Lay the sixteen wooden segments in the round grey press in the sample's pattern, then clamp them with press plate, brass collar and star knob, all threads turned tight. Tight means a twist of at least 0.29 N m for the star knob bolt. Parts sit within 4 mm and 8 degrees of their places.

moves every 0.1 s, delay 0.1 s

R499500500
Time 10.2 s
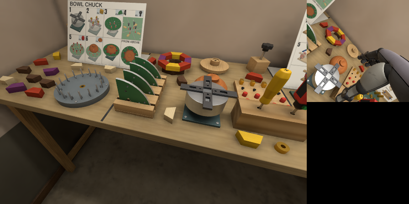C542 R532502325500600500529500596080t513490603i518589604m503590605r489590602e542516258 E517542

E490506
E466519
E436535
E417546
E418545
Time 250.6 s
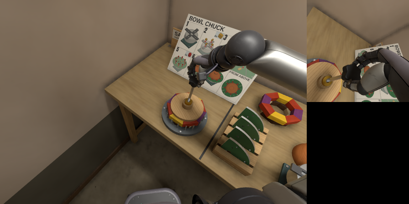C554 R537588337500600499467501594034t513516604i521562605m505562605r491536547e602554268 E494554

R499514500
R499521499
R499528499
R499533499
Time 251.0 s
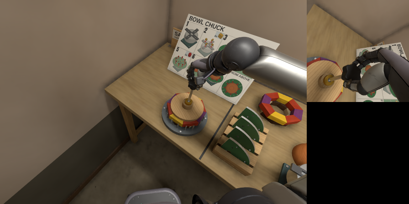C554 R537593337501600499467501594034t513516604i521562605m505562605r491536547e603555268 E494554

R500534500
R499532500
R499527500
R499520500
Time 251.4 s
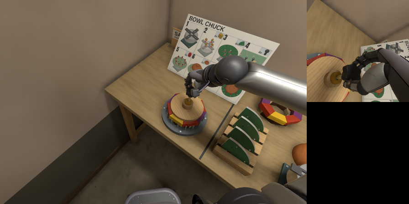C554 R537604337501600499467502594034t513516604i521562605m505562605r491536547e603558268 E494554

R499513500
R499508500
R499505500500502500500
R499502500501514500500
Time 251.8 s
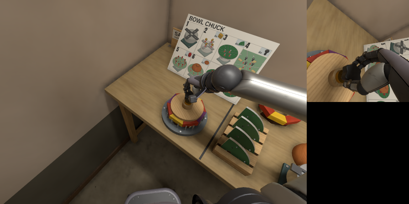C554 R537610337501600499467502594034t514516604i521562605m505562605r491536547e603560269 E494554

R500500500501530500500
R500500500501547500500e484486524
R499500500501558500500
R499500500501564500500
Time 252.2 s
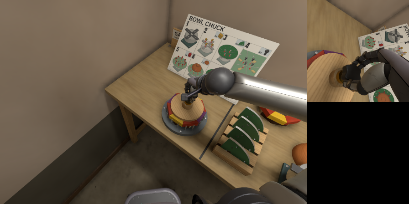C554 R537611337501600499494501600034t514516604i521562605m505562605r491536547e601557272 E494554

R499500500501567500500
R499500500501568499500e456482543
R499500500501568499500
R499501500501567499500e451482532
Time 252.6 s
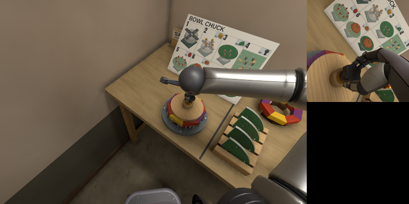C554 R537611337500600499565501576034t514515604i521562605m505562605r491536547e588549287 E494554

R499501500500566499500e447470523
R499500500500560499500e449467515
R499500500501551499500e457473509
R499500500501533500500
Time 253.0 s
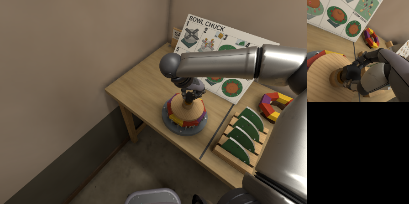C554 R537611337501600499599500510034t513516604i521562605m505562605r491536547e571541295 E494554

hold
hold
hold
hold
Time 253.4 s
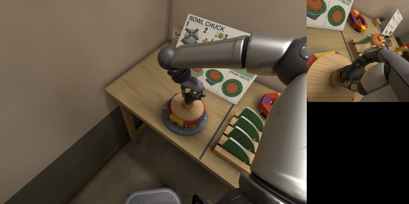C554 R537611337500600500598500482034t513516604i521562605m505562605r491536547e565538296 E494554

R500501500t502524493i498487497m500488496e496495499
R500502500500499499500t500499500i500499500m500499500e494493498
R500502500500498499500t500499500i500502500m500501500e493492498
R500502500500496500500t500498500i500503500m500503500e495493498
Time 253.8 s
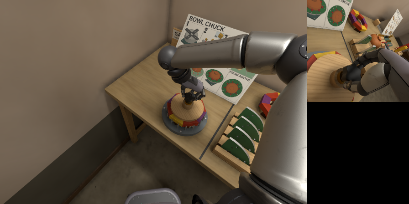C554 R537611337501600500598499482037t512513604i521563605m505563605r491536547e564536296 E494554

R499501500500486500500t500498500i500504500m500504500e500493495
R499500500500474500500t501493499i500507500m500508500r500499502
R500499499500456500500t501491499i500509500m500509500r500499504
R500498499500442500500t500494500i499505500m500505500r500499504e530492479
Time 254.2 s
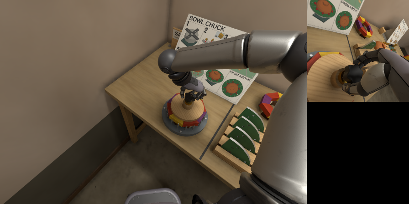C554 R538612337501600500600499501048t513508604i521569605m505569605r491536548e564534294 E494554

R499498499499432500500t500499501r500499505
R498499499499429500500r501499504e549504469
R498499499500428500500t500502500r501499504
R498500499500428500500e560526460
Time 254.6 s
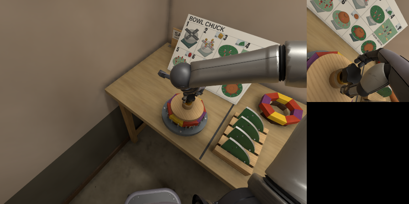C554 R538612337500600499570500571054t513505605i520572605m505573605r492534554e575532286 E494554

R498499499500428500500t500501500
R498499499500430500500e551540460
R498499499500436500500
R499499500501442500500
